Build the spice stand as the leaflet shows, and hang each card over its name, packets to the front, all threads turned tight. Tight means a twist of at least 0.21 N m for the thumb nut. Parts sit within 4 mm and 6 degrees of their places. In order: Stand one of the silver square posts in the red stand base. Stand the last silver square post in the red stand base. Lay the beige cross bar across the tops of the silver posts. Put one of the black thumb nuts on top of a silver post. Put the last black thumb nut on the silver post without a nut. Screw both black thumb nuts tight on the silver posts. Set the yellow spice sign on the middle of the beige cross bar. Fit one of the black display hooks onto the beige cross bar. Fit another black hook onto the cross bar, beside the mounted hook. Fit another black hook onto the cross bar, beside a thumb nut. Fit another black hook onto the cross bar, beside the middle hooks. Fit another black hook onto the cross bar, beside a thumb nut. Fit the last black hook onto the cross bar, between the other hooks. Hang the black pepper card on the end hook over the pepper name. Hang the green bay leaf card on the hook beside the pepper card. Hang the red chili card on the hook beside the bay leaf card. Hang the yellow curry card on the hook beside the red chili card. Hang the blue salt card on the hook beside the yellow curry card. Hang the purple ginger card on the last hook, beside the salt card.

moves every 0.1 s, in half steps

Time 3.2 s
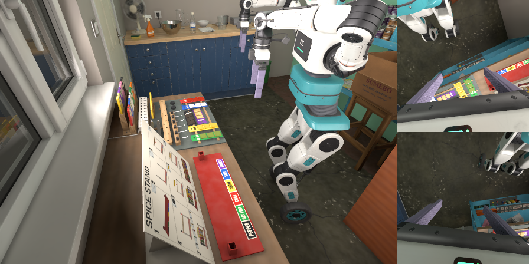C538 R571608619500600500491500400128e645540634 L557605455500600500492500400128e600530394

hold
B500500503
B500500511
B499500521
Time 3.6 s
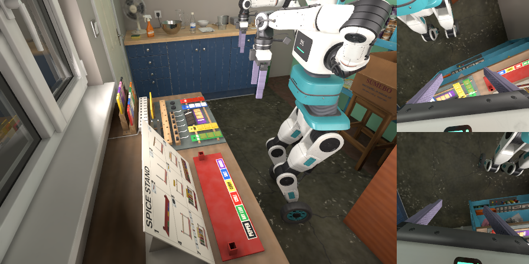C538 R569608618500600500493500400128e643540634 L559605453500600500494500400128e602530393

L501500498 B499500532
R499500497 B499500542
L501500498 B499500551
B499500559
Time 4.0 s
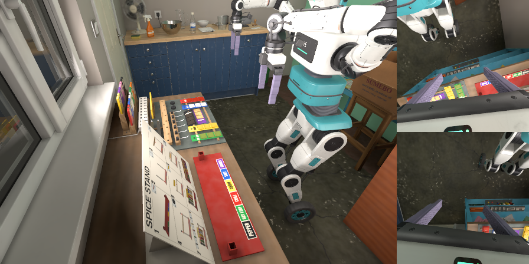C538 R554608604500600500507500400128e627540631 L567605440500600500508500400128e616530387

B498500566
B498500571
R498498499 L501500498 B498500575
R498500499 B498500578
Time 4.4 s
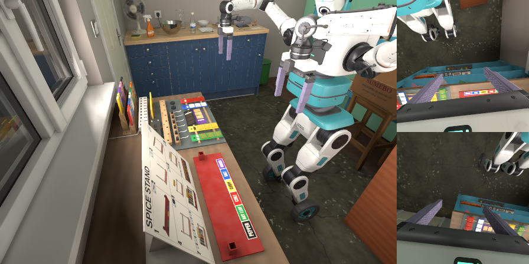C538 R535608579500600500529500404128e602540622 L584605422500600501530501404128e643530381

B498500579
B498500578
B498499576
B498499572
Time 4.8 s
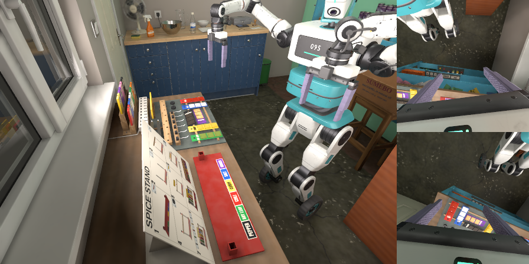C538 R522608549500600500550500414128e576540606 L606605407500600501551501414128e673530382

B498500567
B499500561
B499500554
L498500501 B499500546
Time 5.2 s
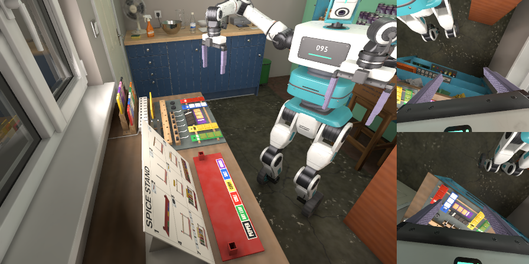C538 R517608526500600500564500423128e559540589 L623605400500600501564501423128e697530387

R501500502 B499500536
B499500526
R499500503 L498500501 B499500515
R499500503 B501500505
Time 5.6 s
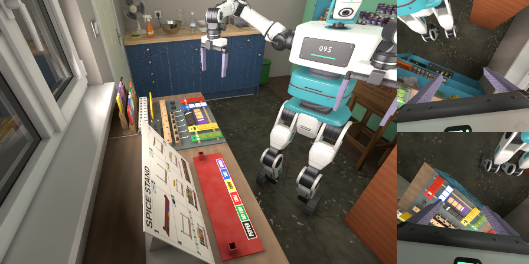C538 R516608515500600500570500429128e552540581 L632605398500600500571501429128e706530391

R499500503 B508500498
B519500495
B530500493
B541500490
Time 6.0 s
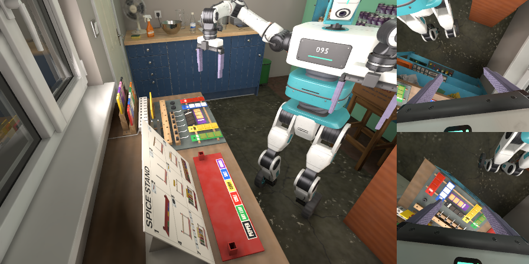C538 R511608512500600500569500428128e548540577 L626605394500600500570500428128e700530385

B550500488
B557499486
B561499485
B564499485
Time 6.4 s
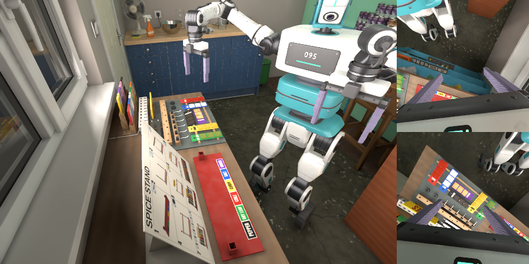C538 R491608500500600500565500424128e534540565 L600605376500600500566500425128e677530367

B565499484
B564499484
B560499485
B554499487
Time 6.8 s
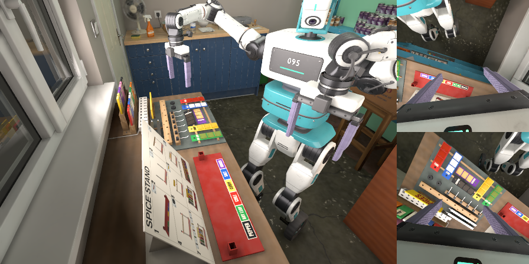C538 R471608489500600500562500421128e516540552 L574605360500600501563500422128e650530348

B547500489
B538500491
B528500493
B516500496
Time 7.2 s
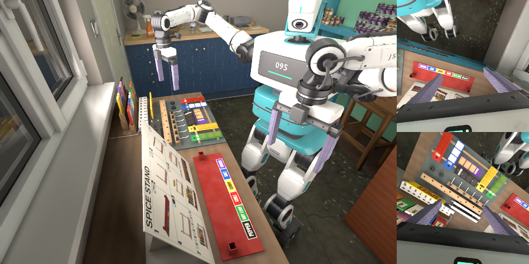C538 R460608483500600500560500420128e505540544 L560605352500600501561500421128e633530336

hold
hold
hold
hold
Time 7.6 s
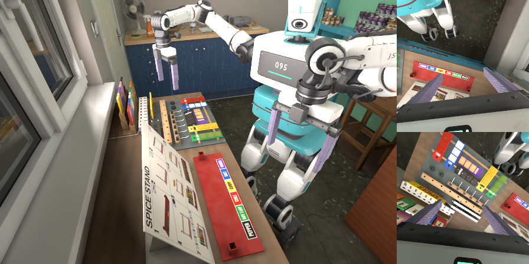C538 R460608483500600500560500420128e504540544 L559605352500600500561500421128e632530335

hold
hold
hold
E496500
E477500
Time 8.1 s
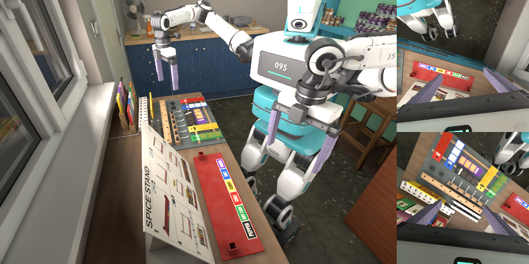C538 R459608483500600500560500420128e504540544 L559605352500600500561500421128e632530335

E446500
E413501
E389501
E381501
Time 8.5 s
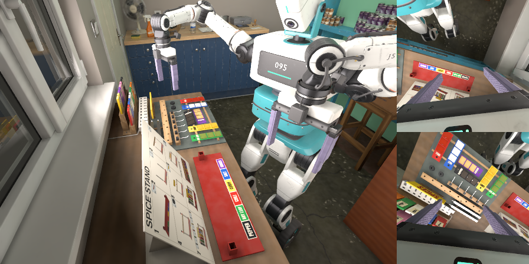C538 R459608483500600500560500420128e504540543 L559605352500600500561500421128e632530335

E391501
E419501
E453500
hold
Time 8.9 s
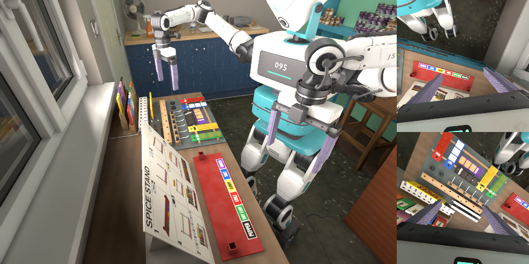C538 R459608483500600500560500420128e504540543 L559605352500600500561500421128e632530335

hold
hold
hold
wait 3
L501498496
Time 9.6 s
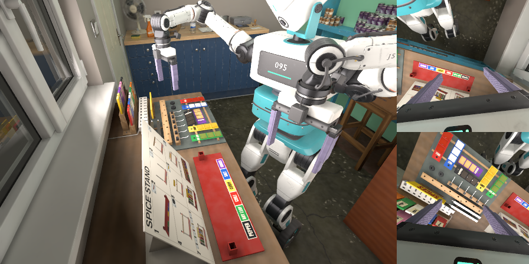C538 R459608483500600500560500420128e504540543 L559605352500600500561500420128e632530335

L505496491
L508492486498498501500
L510488480497496503500e523496507
L514484473496496505500e529494508
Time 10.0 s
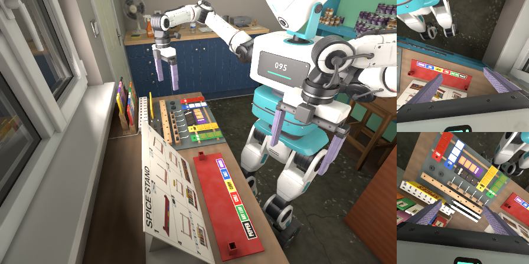C538 R459608483500600500560500420128e504540543 L561603348498600499562500422128e635530336

L518482468494496505500e535496508
L523480465494496505500e539500507
L526478462494494505500e545502509
L531474459496494507500e549506510
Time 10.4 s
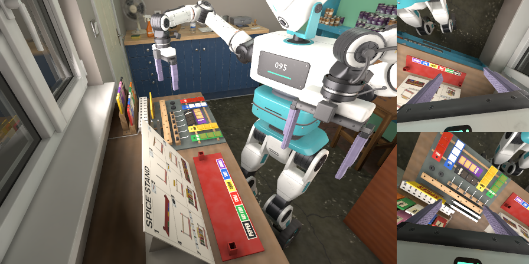C538 R459608483500600500560500420128e504540544 L566598340494600495565500424128e644530337

L535474458496494507500e555510512
L537476459495494509500e555514512
L539478461497496510500e555518512
L540482464498498508500e555524510
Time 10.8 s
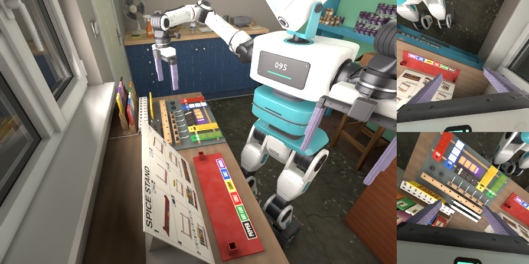C538 R459608483500600500560500420128e504540544 L574593331487599493567504426128e656533340

L539484466499498510500e553532510
L538488471499498510500e552536509
L536492477501502511500e546540507
L530496482501504511500e543546504
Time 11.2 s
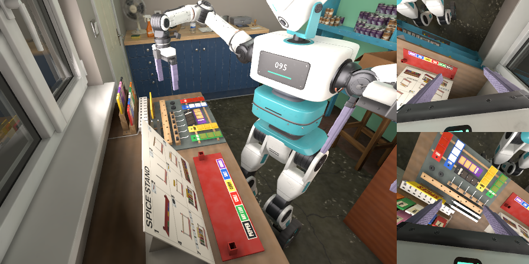C538 R459608483500600500560500420128e504540544 L582591326478597494566511426128e668542341

L523498484503506511500e535548502
L517502491503510511500e528554498
L512504495503512511500e521556494
L504506499501516511500e513554491
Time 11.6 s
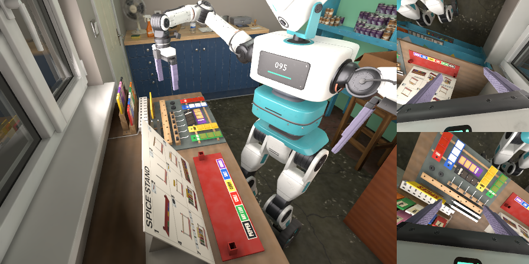C538 R459608483500600500560500420128e504540544 L585591324468595498559518421128e674555341

L495506503501518511500
L489506507501520511500e496554484
L483504509499522510500e491548483
L477504514497524510500e482542478
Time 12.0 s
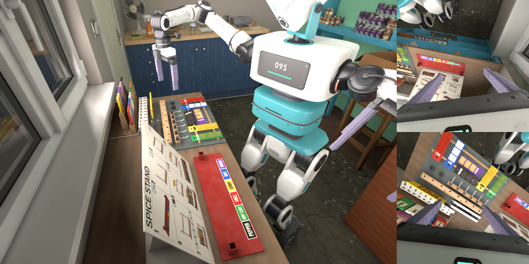C538 R459608483500600500560500420128e504540544 L582592326460592504543522413128e674566337

L474502517496526507500e473540478
L470496516494528507500e468536476
L470496516494526507500e467528478
Re501498498 L469492520492526506500e466518480
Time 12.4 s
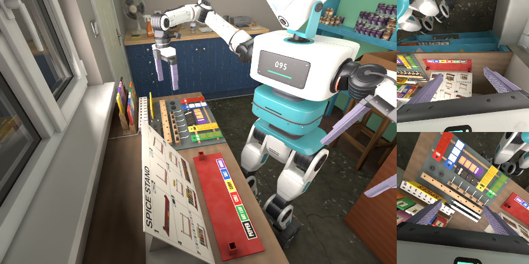C538 R459608483500600500560500420128e504540544 L576592329457590509523520405128e667573332

L471490521491526503500e465514477
Re501500498 L469486520489526503500e461506478
L470488518489524503500e464502479
L477488516489522503500e467498484
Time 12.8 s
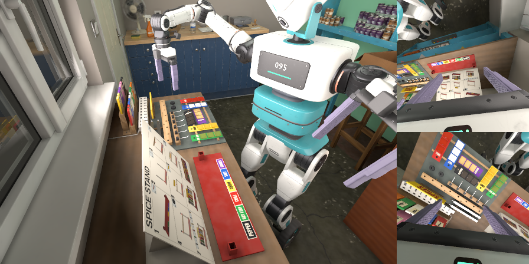C538 R459608483500600500560500420128e504540543 L570589334457590509504512401128e659575328

Re502498501 L479486515489520501500e470492487
L481488513489518501500e474490490
L484488512489514501500e477494493
L486490511492512500500e483490495
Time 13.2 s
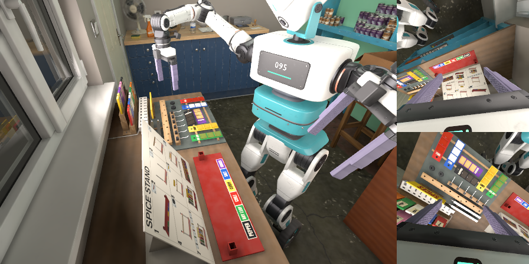C538 R459608483500600500560500420128e505539543 L566586336458590507492504400128e653574325

L489492509494510500500
L492494506494508500500
L495496503
L498498501498502499500
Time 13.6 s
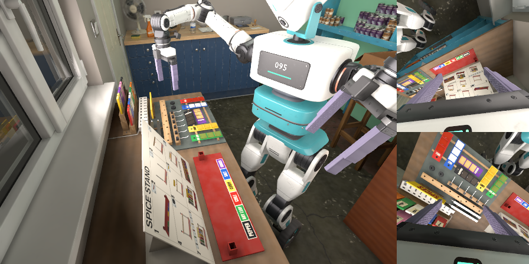C538 R459608483500600500560500420128e505539543 L565585337458591506487500401128e650572324

hold
L500500500
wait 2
R500500500500500500460
R500500500500500500460
R500500500500500500460
hold
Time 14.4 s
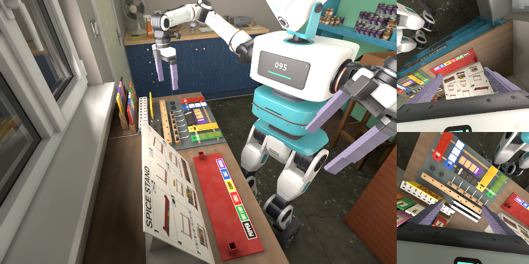C538 R459608483500600500560500420111e505539543 L564585338458591506487500401128e650572324

R500500500500500500460
R500500500500500500460
R500500500500500500460
R500500500500500500464
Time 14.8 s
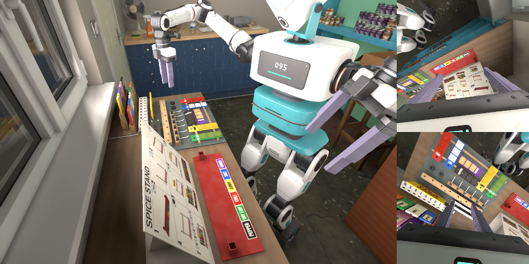C538 R459608483500600500560500420042e505539543 L564585338458591506487500401128e650572324

hold
hold
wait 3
R498500501498504499500
R494502507496510499500
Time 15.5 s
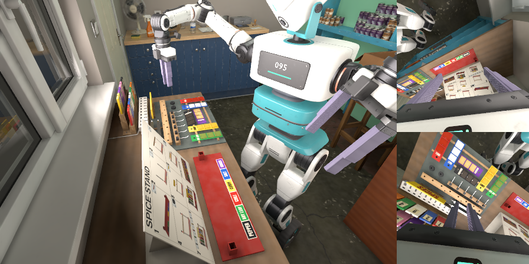C538 R459608483500600500559500419024e505540543 L564585338458591506487500401128e650572324

R488506511494520498500
R484512518490530499500
R479516521484540497500e510532528
R475522522483548495500e510534528
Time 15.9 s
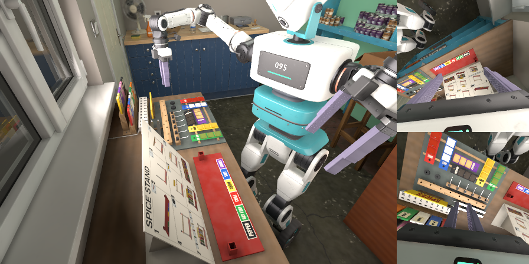C538 R456610487501600491540492409024e506545548 L564585338458591506487500401128e650572324

R473526521482556490500e509540528
R472536519479560487500e507550527
R471544514477564485500e507558527
R471552506477566481500e502564521
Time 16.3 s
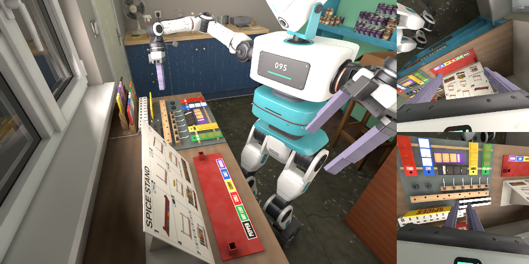C538 R450618491502597475495475403024e507556554 L564585338458591506487500401128e650572324

R473558494476564476500e496568513
R477564481479562473500e487566502
R476564468482560470500e483566495
R478566456482558468500e477566485
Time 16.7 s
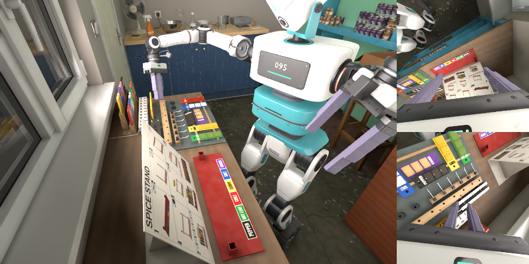C538 R445629488505591459452466419024e505571555 L564585338458591506487500401128e650572324

R481564444484552468500
R482558434489548467500e471560471
R484550428493542469500e465534463
R483542422494540471500e466522461
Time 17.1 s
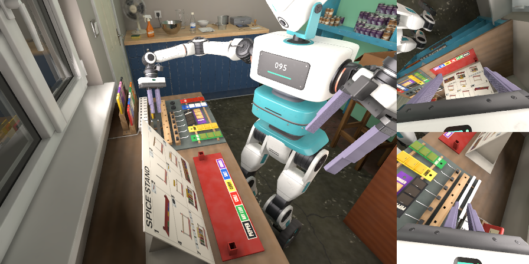C538 R440644474509584446416478451024e498583548 L564585338458591506487500401128e650572324

R488536428497534474500e466520459
R490530436500528477500e470516460
R490522441501524484500e473510463 Le507496504
R492516450502520486500e480508469
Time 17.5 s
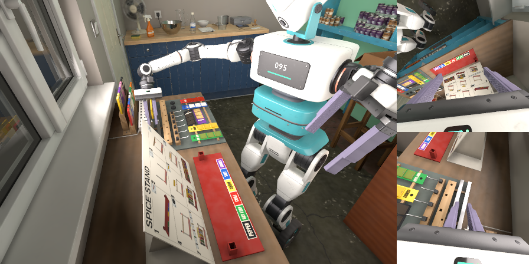C538 R438650459511581443405493471024e492587539 L564585337458591506487500401128e650572324

R493510460503516490500e479502471
R494506471502510492500e487498480
R495504482501506496500
R497502491501504498500
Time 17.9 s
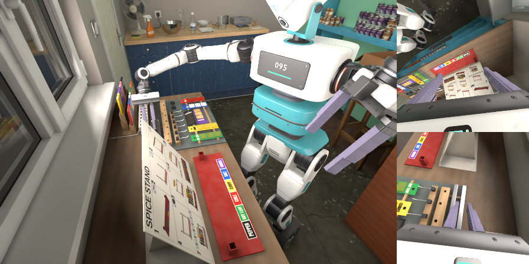C538 R436652452512582444402500479024e488587534 L564585337458591506487500401128e650572324

hold
hold
hold
hold
R501504502494500498500
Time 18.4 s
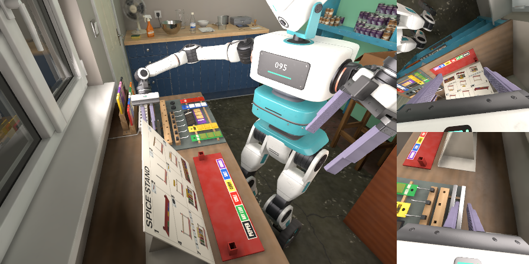C538 R436652452511582444402500480024e488588534 L564585338458591506487500401128e650572324

R501506502486500498500
R499506502480500496500
R498506499476500495500
R501516498484500497500
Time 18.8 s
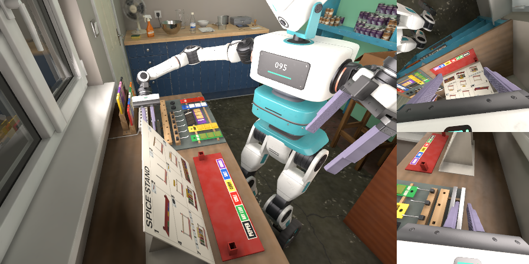C538 R436653452514573433402500480024e490590536 L564585338458591506487500401128e650572324

R501524498492500500500
R501518498
R500506500
hold
hold
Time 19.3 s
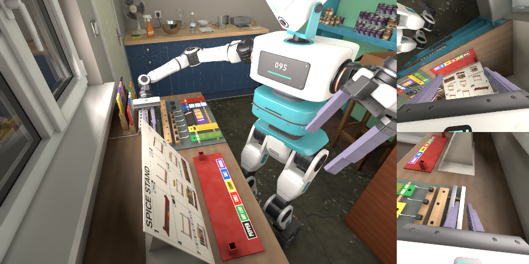C538 R436657452514570430402500480024e490592536 L564585338458591506487500401128e650572324

hold
R501514504
R502528507
R503534505
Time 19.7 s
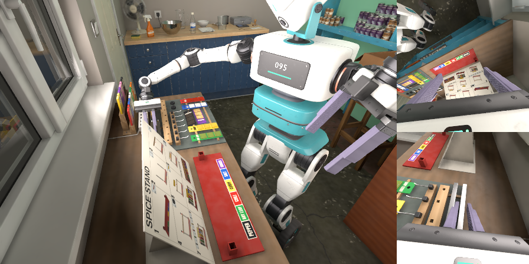C538 R437661453514571430402500480024e490593535 L564585338458591506487500401128e650572324

R499532502
R501520498
R501506498
hold
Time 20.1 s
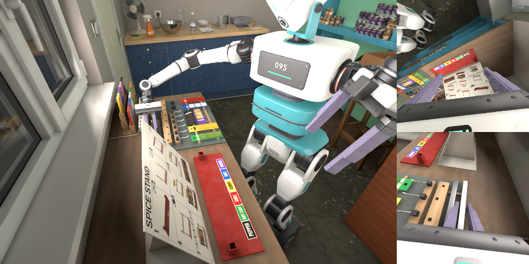C538 R437664452514570430402500480024e490594534 L564585338458591506487500401128e650572324

R499500502502500499475
hold
hold
hold
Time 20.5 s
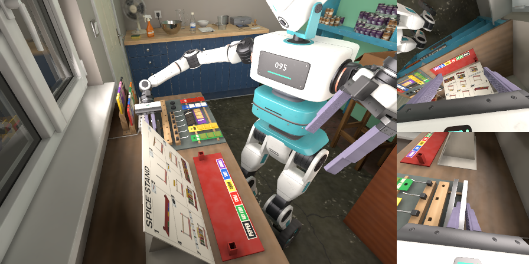C538 R437664453514571431402501480015e490594534 L564585338458591506487500401128e650572324

hold
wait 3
R506474495499498504500
R512448489497492510500
R529432473496480520500
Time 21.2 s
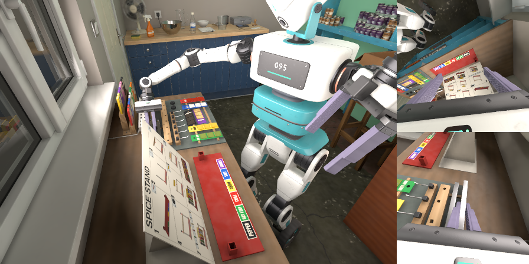C538 R438659452513571431403497478015e491592536 L564585338458591506487500401128e650572324

R548428458493468529500
R560424445491460539500 L500500500
R565420434489454543500e503474511
R568422426491452545500
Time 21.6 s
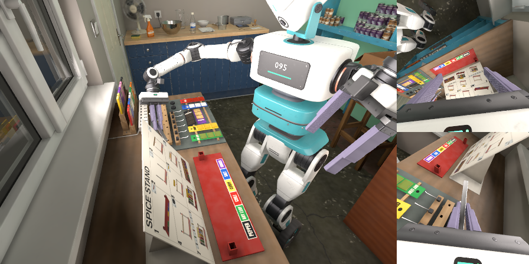C538 R450643440513571431417469453015e492586541 L564585338458591506487500401128e650572324

R566428424491452545500
R566436419489450545500
R565442415489450545500
R564448410489452545500
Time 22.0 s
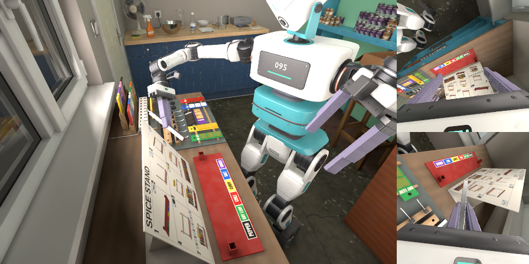C538 R463630425514571431450445433015e489586536 L564585338458591506487500401128e650572324

R563452406489452545500
R562458404489452545500e467504430
R561464401488454547500
R560470397488454547500
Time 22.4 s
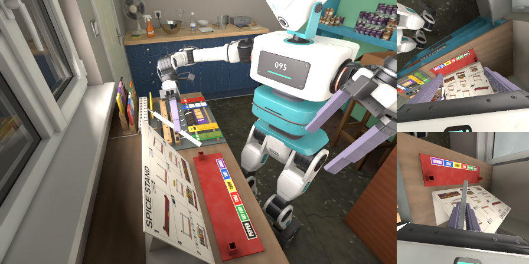C538 R478619401514571431504430429015e482587520 L564585338458591506487500401128e650571324

R560472395489452545500
R559478392491452545500
R556484389488454547500e488490392
R556488387488454547500
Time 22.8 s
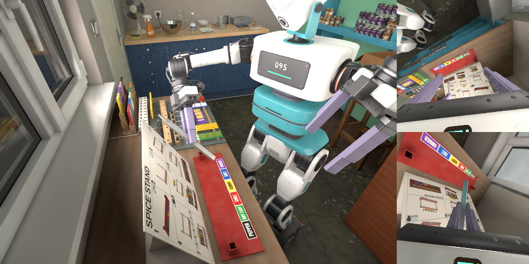C538 R489615380515571431547434442015e477587496 L564585338458591505487500401128e650571324

R554494387489454545500
R553500384489454545500
R553504384489456545500
R550510386489456545500
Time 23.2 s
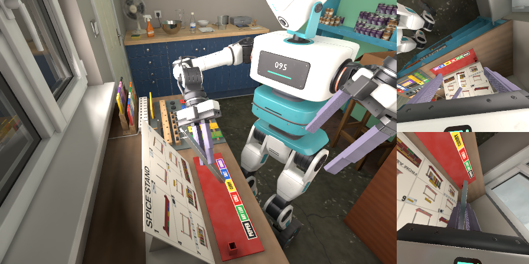C538 R503614352515571431586456474015e481585471 L564585338458591505487500401128e650571324

R549518385488456542500e544488394
R546528386488458540500
R543536390488460540500
R538548405490466535500
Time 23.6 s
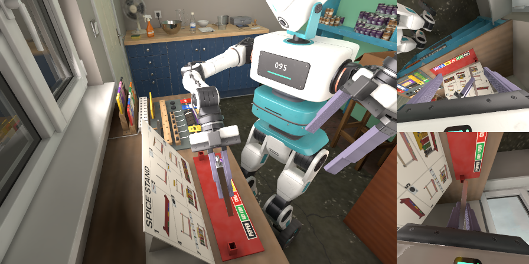C538 R512619330516571431598482504015e493584448 L564585338458591505487500401128e650572324

R530560427492474527500
R514558458495486517500
R503550484498496508500
R497530497
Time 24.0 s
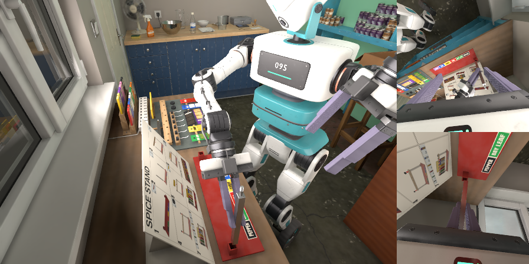C538 R519631317515570431598500521015e502588439 L564585337458591506487500401128e650572324

hold
hold
hold
R496498499
R493500496501502498500
